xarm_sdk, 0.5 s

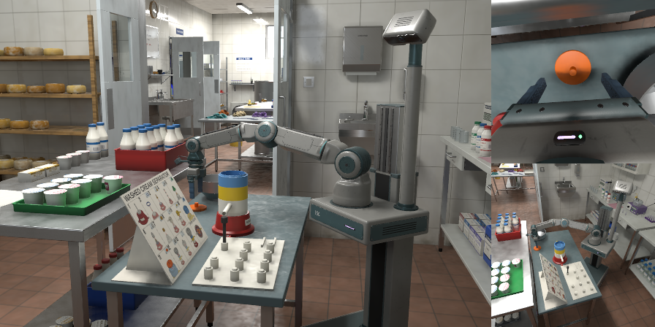R 484 -576 78, 0 0 -100, -62 -78 0, 110. Base. Camera 1249 1441 609, -44 -88 -18, -89 45 0
arm.set_servo_cartesian([483.8, -576.1, 78.3, 180.0, 0.2, -38.6])
arm.set_gripper_position(850)
base.move(0.0, 0.0, 0.0)

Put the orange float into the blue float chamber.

arm.set_servo_cartesian([483.9, -576.3, 52.0, 179.8, 0.0, -38.6])
arm.set_gripper_position(579)
